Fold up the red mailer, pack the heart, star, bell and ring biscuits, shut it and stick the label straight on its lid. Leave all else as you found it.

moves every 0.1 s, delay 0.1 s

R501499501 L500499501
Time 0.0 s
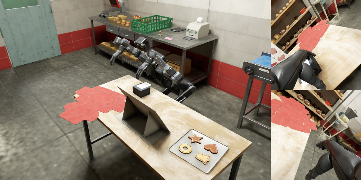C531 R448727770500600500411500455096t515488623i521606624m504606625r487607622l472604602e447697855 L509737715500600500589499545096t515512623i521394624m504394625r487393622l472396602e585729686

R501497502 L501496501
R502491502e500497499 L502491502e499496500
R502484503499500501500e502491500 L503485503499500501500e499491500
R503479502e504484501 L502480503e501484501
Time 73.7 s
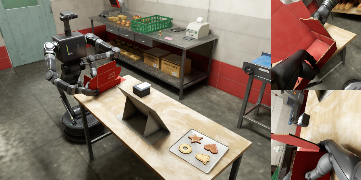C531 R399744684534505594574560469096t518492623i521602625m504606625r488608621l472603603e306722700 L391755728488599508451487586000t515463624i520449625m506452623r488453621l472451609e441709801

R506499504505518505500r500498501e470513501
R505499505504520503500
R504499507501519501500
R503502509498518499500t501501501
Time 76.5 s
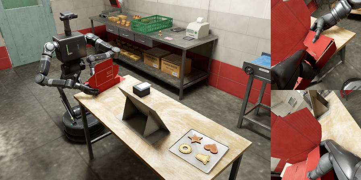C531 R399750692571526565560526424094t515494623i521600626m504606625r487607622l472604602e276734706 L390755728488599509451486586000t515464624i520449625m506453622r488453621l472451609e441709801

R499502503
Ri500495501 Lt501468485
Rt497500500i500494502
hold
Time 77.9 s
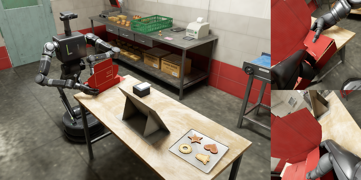C531 R399750692571527565560526424096t515492623i521600626m504606625r487607622l472604602e276734706 L390755729488599510452486586000t515464624i520449625m506453622r488453621l472451609e441709801

Ri500499500
Ri500500499
Ri500501499
Ri501503499
Ri501503498
Ri501504498 Lt502468484m499506497
hold
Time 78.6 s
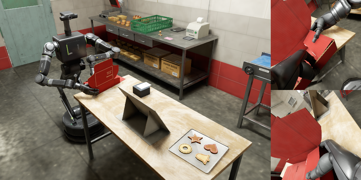C531 R399750692571526565560526424096t516492623i521601626m504606625r487607622l472604602e276734706 L390755729488599510451486586000t515464624i520449625m506453622r488453621l472451609e441709801

Ri500504498
Lm500502499
Ri500504498
Rt496501500
Ri500504499
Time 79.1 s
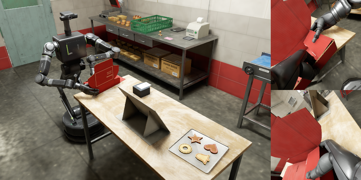C531 R399750692571527566560526425096t516493623i521604625m504606625r487607622l472604602e276734706 L390755729488599510451486586000t515463624i520449625m504453623r488453621l472451609e441709801

hold
hold
hold
hold
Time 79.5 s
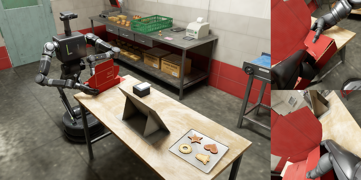C531 R399750692570527566561526425096t516494624i521608623m504606625r487607622l472604602e276734706 L390755728488599509451486586000t515463624i520449625m504453623r488453621l472451609e441709801

Ri500499500
Ri500498500
Ri500498501
Ri500498501
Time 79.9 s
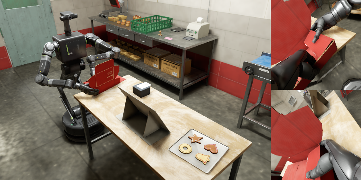C531 R399750692570527566561526425096t516494624i521607623m504606625r487607622l472605602e276734706 L390755728488599509451486586000t515463623i520449625m504453623r488453621l472451609e441709801

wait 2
Ri500497501
Ri500496501
Ri500495501
Ri500495501
Ri500494502
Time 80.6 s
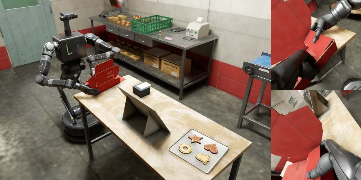C531 R399750692570527566561526425096t516493624i521604624m504606625r487607622l472605602e276734706 L390755728488599509451486586000t515463623i520449625m504453623r488453621l472451609e441709801

Rt497500500i500493502 Lt501469485i498521489
Ri500492502
hold
Ri500494502 Li497520490
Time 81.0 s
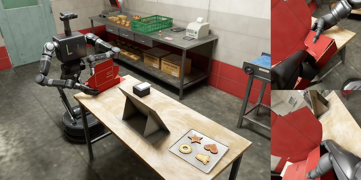C531 R399750692570527566560526425094t516493624i521599626m504606625r487607622l472605602e276734706 L390755728488599509451486586000t515463624i522449626m504453623r488453621l472451609e441709801

hold
Rt497500499i500496501
Ri500496500
hold
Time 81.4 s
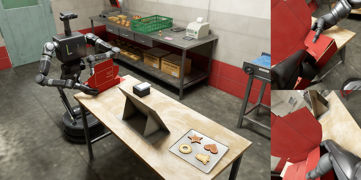C531 R399750692571527566560526425096t516491623i521598626m504606625r487607622l472604602e276734706 L390755728488599509451486586000t515463624i522449626m504453623r488453621l472451609e441709801

Rt497502500i499498500
Ri499497501
Ri500496501
hold
Ri500495501
Rt496501500
hold
Ri500496501
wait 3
Rt496502501i500496501
hold
Ri500497501
Ri500497501
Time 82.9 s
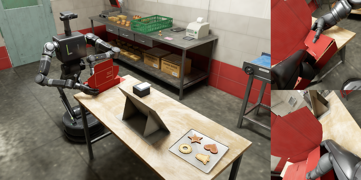C531 R399750692571527566560526425095t516491623i521596626m504606625r487607622l472604602e276734706 L390755728488599509451486586000t515463624i522449626m504453623r488453621l472451609e441709801

Rt496501499i500497500
Ri500497500
hold
Rt495501500
Rt496501501
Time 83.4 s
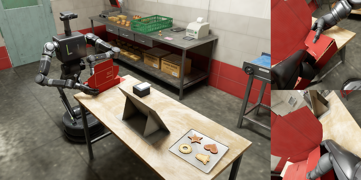C531 R399750692571527566560526425093t515493623i521596626m504606625r487607622l472604602e276734706 L390755728488599509451486586000t515463624i522449626m504453623r488453621l472451609e441709801

Rt497501501i500498501
hold
Rt497502500i500496501
hold
hold
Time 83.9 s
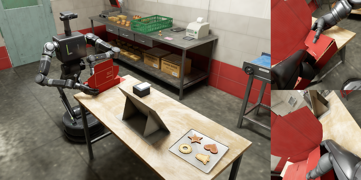C531 R399750692571527566560526425095t515491623i521597626m504606625r487607622l472604602e276734706 L390755728488599509451486586000t515463624i522449626m504453623r488453621l472451609e441709801

Rt498501500
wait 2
Ri500496501
Rt499510502i500498501m500495500r500496500l500497502 Lt500479492i498514494
R501501501500499501500t499514502i500502500m500490501r500491500l500493504 Lt500495499i499503499m500501500
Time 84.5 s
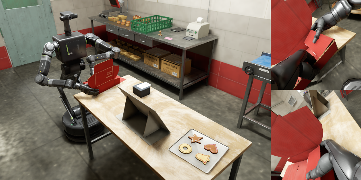C531 R399750692571527566560526425095t515491623i521597626m504606625r487607622l472604602e276734706 L390755728488599509451486586000t515463624i522449626m504453623r488453621l472451609e441709801

R503501500501499502500t499516501i500502499m500487500r500488500l500494503 Lt500501500i500499500m500499500r500499500l500499500
R504501499502500502500i500502499m500488500r500488500l500501499 Li500498500m500498500r500498500l500498500
R504501499502500502500t498509500m500489500r500488500 L501491500t500501499i500498500m500497500r500497500l500497500
R504501498502499502500m500499500r500502500 L501471500t500500499i500497500m500497500r500497500l500497500
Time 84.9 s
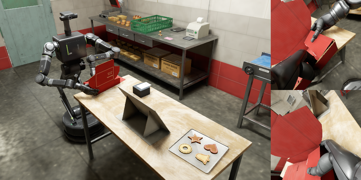C531 R400750691570527566560529425077t517504625i521600625m504591625r487594622l473600604e277733705 L390755728488599509452486586003t515467624i522447626m504452623r488452621l472450609e441709801

R504500498502499502500t498512500i500494501m500499500r500499500l499498501 L500457499500502499500t500504499i500491500m500490501r500492500l499492500e504476491
R503500497502500502500t499525497i500486502m500497499r500497500l499497501 L497463495500509498500t499511500i500485500m500487501r500482500l499484500
R503500497t500527496i500485502m500494500r500497500 L494479490500515497500t499516500i499484500m500482502r500478501l500478500
R503500497502500502500t499518497i500490500m500494500r500497500l500497501 L493491488500519497500t500517501i499483500m500481502r500478501l500481500
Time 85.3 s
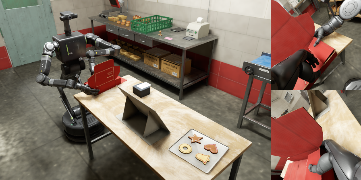C531 R402750690569527568559533427049t518523624i521588627m504586625r487591622l473596606e280733704 L390741726491599510461487591028t515477624i522433626m504437624r488434621l471433610e442701797

R503499497502500502500t498503500i500496499m500494500l499498501 L494496487500520497500t500512501i499486500m500484502r500486500l500487500
R504500497502500502500t497492501i500500499l499498501 L494497488500520497500t500505500m500488500r500491500l501492500
R504500497502500502500t497491501i500500499m500499500l500498501 L494497488499519497500m500494500l501494500
R504499497502500502500t497490500i500499499m500499500r500496500 L494497488499519497500r500498500
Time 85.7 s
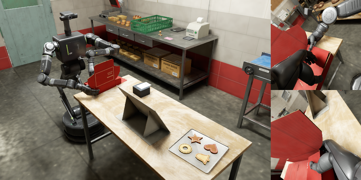C531 R403751689568526568559537428045t518522624i521584626m504581625r487589622l472593608e282732704 L388740721498599512484488598053t515488624i521419626m504420625r488419622l472419610e441699795

R503499498502500502500t496487500m500503500r500495500l500493501 L494497488499520496500
R503499499502500502500t496488500l500494501 L494496489499518497500
Rt496490500r500498500 L496497494499511498500
hold
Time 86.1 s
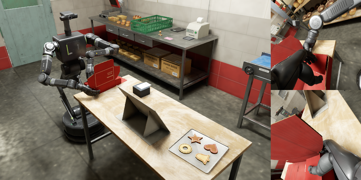C531 R404751687567526569557541429059t516508624i521583625m504583625r487585622l473586609e285731703 L386739716505599510509489599054t515488624i521419626m504419625r488418622l472416610e440697792

Rt496498500 L500499502500500500500
R500499501
Rt497501500 L500499501
Rt497502500
Rt497503500 L500499501500501500500
R500499501500500500500t497504500 L498498498500505499500
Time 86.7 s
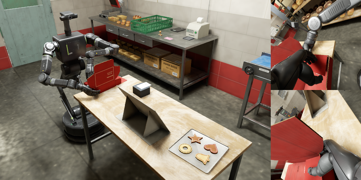C531 R404751687567526569557541429062t515506624i521583625m504584625r487584622l473586609e285731703 L386739716506599510511489599054t515488624i521419626m504419625r488418622l472416610e440697792

R500499500t497505500 L497497494500510498500
Rt497505500 L495497492499513498500
R501500499t497506500 L496498491499515498500
Rt497506500 L495497490499517497500
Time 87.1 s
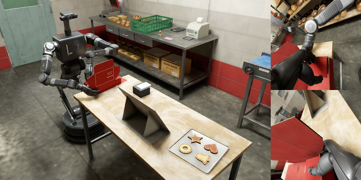C531 R404751687567526569557541429061t515507624i521583625m504584625r487584622l473586609e285731703 L384738712510599509527489596054t515488624i521419626m504419625r488418622l472416610e439696790

Rt497506500 L495497489500518497500
Rt497506499 L494497488500519496500
Rt498506499 L494497488499519497500
Rt498506499 L495503490498517498500
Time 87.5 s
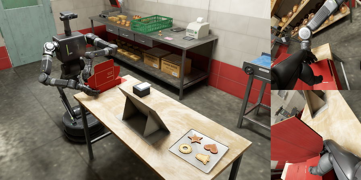C531 R405751687567526569557541429059t515509624i521583625m504584625r487584622l473586609e286731703 L383738708516599506548487587054t515488624i521419626m504419625r488418622l472416610e437695787

Rt498505500 L496511492498515499500
L498521497497509500500
L500525501497504502500
L502518503
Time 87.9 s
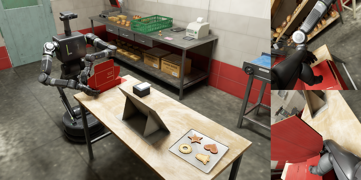C531 R405751687567526569557541429057t515511624i521583625m504584625r487584622l473586609e286731703 L381743704517598500562489578054t515488624i521419626m504419625r488418622l472416610e434697785

L502507502
L500500501499500500500
Rt498503500
L500499501
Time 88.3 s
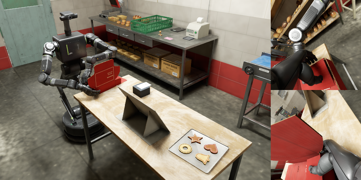C531 R405751687567526569557541429057t515511624i521583625m504584625r487584622l473586609e286731703 L381747705516599498562491578054t515488624i521419626m504419625r488418622l472416610e435701787

L501501502499501501500t500494500i500505500m500505500r500505500l500504500
L501505503497503502500
Rt498502500 L500508505496505503500i500505500m500505500r500505500
L500510505495507504500t500495500i500506500m500505500r500505500l500503500
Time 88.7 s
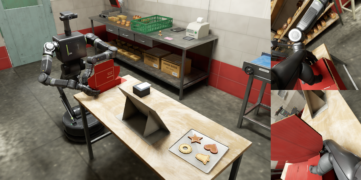C531 R405751687567526569557541429056t514513624i521583625m504584625r487584622l473586609e286731703 L382748705515599495565494576046t515485624i521423626m504423625r488422622l472420610e436702788

Rt501498500 L500511504496506504500i500506500m500505500r500505500l500503500
L499512502498505502500t501496500i500506500m501500500r500505500l500503500e501506505
Rt502497500 L499512501500503501500t501500500i500502500m500501500r500501500l500504500
L499512500500503500500t501494499i500504499m500502499r500501500l500508500
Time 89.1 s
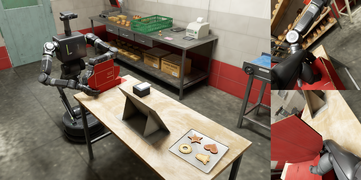C531 R405751687567526569557541429057t514512624i521583625m504584625r487584622l473586609e286731703 L381752705510599490571500571038t514480624i521428626m504426625r488428622l472423610e437706791

Rt501499500 L499511500500502500500r500501500
L499509500500502500500t501494500i500504499m500503500l500505500
L498508500i500504499m500502500l500503500
L497508499500501500500i500505499m500502500r500501500
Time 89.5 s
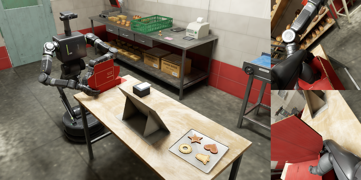C531 R405751687567526569557541429058t515510624i521583625m504584625r487584622l473586609e286731703 L380756705510599490573500569031t515476623i521431625m504429625r488429622l472431610e436707791

L497507499500501500500t501496500i500505500m500502500l500502500
L498505499500501500500t501494499i500505500m500503500r500502500l500502500
L498504500500501500500t501492499i500504500m500503500l500503500
L498503500500502500500t501491498i500505499m500504499l500503500
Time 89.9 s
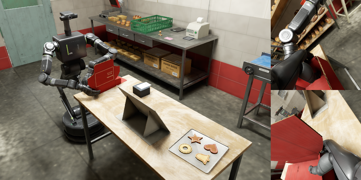C531 R405751687567526569557541429058t515510624i521583625m504584625r487584622l473586609e286731703 L379758704510599490574500568023t515472623i521436625m504433625r488430622l472434610e434708790

L498503500t500491498i500506499m500504499r500502499l500503500
Lt501490498i500507499
Lt501489498i500508498m500503500
L499502500500501500500t501488497l500501500
Lt501486496i500508497
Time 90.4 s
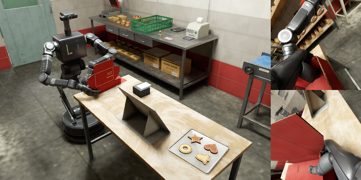C531 R405751687567526569557541429058t515510624i521583625m504584625r487584622l473586609e286731703 L379758704509599489574500567020t515471623i521436625m504436624r488432621l472437610e434708790

Lt501485496i499509497m500502499
Lt501485496m500503499r500501500
L499503501500501500500t501484495i499510497
Lt501483495i500511497m500504499
L499502500t501482494m500504498r500501500
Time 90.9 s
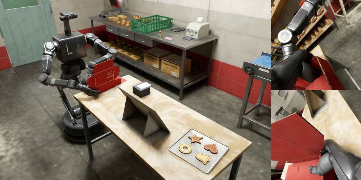C531 R405751687567526569557541429058t515510624i521583625m504584625r487584622l473586609e286731703 L379758703509599489575500566019t515471623i520436625m504436625r488433621l472438610e434708789

L498502500501501500500t501481494i500512496
hold
L499503501500501500500t502480493i500513496m501505498r500501500
L499503501t502478493r500502500
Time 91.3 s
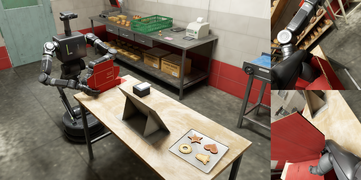C531 R405751687567526569557541429058t515510624i521583625m504584625r487584622l473586609e286731703 L379758703509599490576500565018t515470623i521437625m504437624r488434621l472438610e434708789

L499503501500501500500t502477492i499514495
hold
Lt502476491i499515495m500506498r500502500
hold
Lt502474490i500516494m500507497r500502500
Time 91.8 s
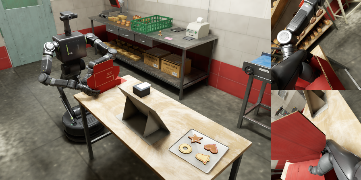C531 R405751687567526569557541429058t515510624i521583625m504584625r487584622l473586609e286731703 L379758703509599489576500565018t515469623i520437625m504437624r488436621l472438610e434708789

Lt502473489i500517494r500503499
hold
Lt502472488i499518493m500508497
hold
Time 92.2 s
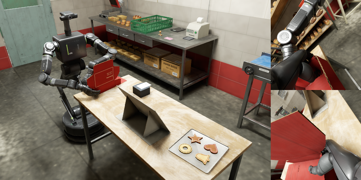C531 R405751687567526569557541429058t515510624i521583625m504584625r487584622l473586609e286731703 L379758703509599489576500565017t515469623i521437625m504437624r488437621l472438610e434708789

hold
hold
hold
L499502501
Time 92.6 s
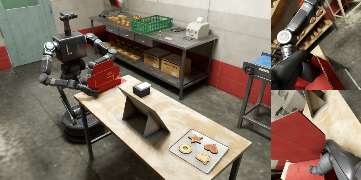C531 R405751687567526569557541429058t515510624i521583625m504584625r487584622l473586609e286731703 L378758703509599489576500564015t515467622i521437625m504438624r488438620l472438610e433709789

hold
hold
Lt502473489i499520493m501510496r500502500l501502500
hold
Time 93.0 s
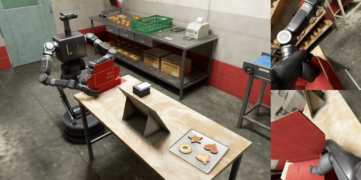C531 R405751687567526569557541429058t515510624i521583625m504584625r487584622l473586609e286731703 L378758703509599489577500564011t515465622i521439624m504439624r488439620l472438610e433709789

Lt502475490i499520493m500510496r500503499l500503500
Li500519493m500510497r500502500l500503500
Li500518493l500503500
Lt503478491i500519493m500509497
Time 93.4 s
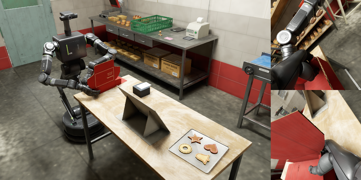C531 R405751687567526569557541429058t515510624i521583625m504584625r487584622l473586609e286731703 L378759703509599489577500564004t514461621i520442624m504442623r488441620l472442610e433709789

Lt503477490m500509496r500502500l500502500
R498498498503501502500t500505500i500495500m500495500r500495500l500495500 Lt503476490i500519492
R495497492510502505500
R489496484515504507500t500505500i500495500m500495500r500495500 L501502502
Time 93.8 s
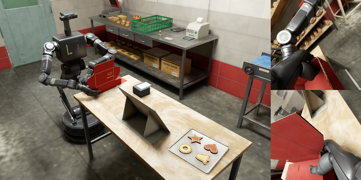C531 R404750685567524570555547431051t515514624i521579625m504580625r487580622l473582609e286730702 L378758703509599489577501564003t514461622i521443625m504443623r488443620l472444610e433709789

R481497478515506507500t500504500i500495500m500495500r500495500l499501500 Lt503476489m501510496r500502499
R472496472511507505500t500504500l499501500
R463496467506507504500t500502500i500499500m500499500r500497500l499500500
R459496469t500516497i500492499m500497499
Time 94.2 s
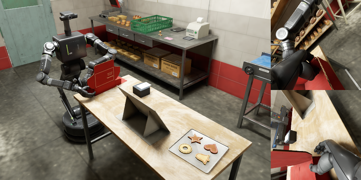C531 R395749676571518568546561435042t515517624i521575625m504575625r487576622l472583609e283727700 L378758703509599489577501564003t515461622i521443625m505443624r487443620l473444610e433709789

R461494474497499499500t502528493i500485497m500493499l500499500
R470493485492493497500t500501500i500499500m500499500l500496500
R483492497488488496500t499488502i500507501m500502501l500495500
R492492505487486495500
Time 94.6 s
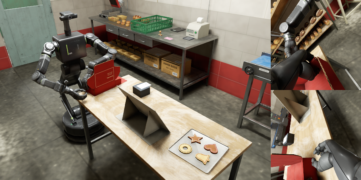C531 R381747666569521569549556434023t516532622i521568624m504572624r487575622l472580609e274725700 L378758703509599489577500564003t515462622i521443625m505443624r487443620l473444610e433709789

R496492508487486495500
R496493508486486495500
R496492508486486495500
R495492508486486495500
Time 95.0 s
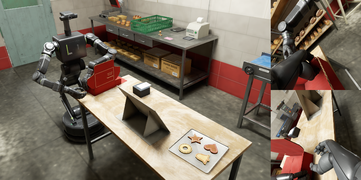C531 R378745669555532577568537437039t515520624i521574625m504574625r487575622l472577609e275725699 L378758703509599489577500564003t515461622i521443625m505443624r487443620l473444610e433709789

R495492508486486495500
R495492508486486495500e502496497
R496492509487486495500e502495496
R495492509486486495500
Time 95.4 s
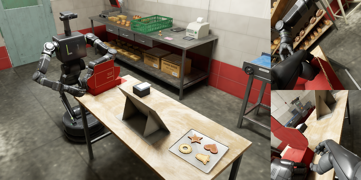C531 R376743672544542579580522444039t515520624i521574625m504574625r487575622l472577609e276724698 L378758703509599489577500564003t515461622i521443625m505443624r487443620l473444610e433709789

R495492509486486495500
R495491508486486494500
R496492509487486494500
R495492509487486495500
